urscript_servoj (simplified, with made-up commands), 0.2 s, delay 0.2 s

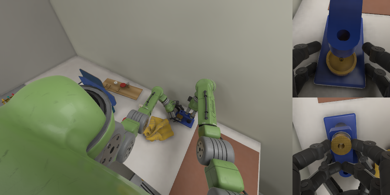R joints -28 42 14 44 44 -125 -109, 594 73 978, -1 0 -100, -100 -2 1, 25, tips 18 -20 147, 18 21 147, -18 7 142, -18 -7 142. L joints 15 16 28 34 84 -104 21, 585 128 888, 15 -77 -62, -98 -19 0, 59, tips 18 38 147, 18 -37 146, -18 -44 147, -18 43 147. Torso joints 814. Base. Head 39 51. Camera 93 49 1654, 48 39 -78, 63 -78 0
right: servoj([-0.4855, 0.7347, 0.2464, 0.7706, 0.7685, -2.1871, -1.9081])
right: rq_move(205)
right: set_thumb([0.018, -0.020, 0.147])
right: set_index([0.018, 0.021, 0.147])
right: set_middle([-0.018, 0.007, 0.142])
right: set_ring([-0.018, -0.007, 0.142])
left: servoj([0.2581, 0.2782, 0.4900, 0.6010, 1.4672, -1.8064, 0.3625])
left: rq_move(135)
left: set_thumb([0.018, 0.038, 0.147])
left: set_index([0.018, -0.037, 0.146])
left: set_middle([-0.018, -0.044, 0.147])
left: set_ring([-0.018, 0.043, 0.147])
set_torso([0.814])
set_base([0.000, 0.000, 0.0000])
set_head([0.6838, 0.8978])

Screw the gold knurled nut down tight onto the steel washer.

right: servoj([-0.4631, 0.7656, 0.2947, 0.6398, 0.7150, -2.0988, -1.0277])
right: rq_move(235)
right: set_thumb([0.018, -0.010, 0.143])
right: set_index([0.018, 0.003, 0.141])
right: set_middle([-0.018, 0.005, 0.141])
right: set_ring([-0.018, -0.005, 0.141])
left: servoj([0.2594, 0.2727, 0.5015, 0.5956, 1.4660, -1.8066, 0.3641])
left: set_index([0.018, -0.038, 0.146])
left: set_middle([-0.018, 0.000, 0.135])
left: set_ring([-0.018, 0.001, 0.135])
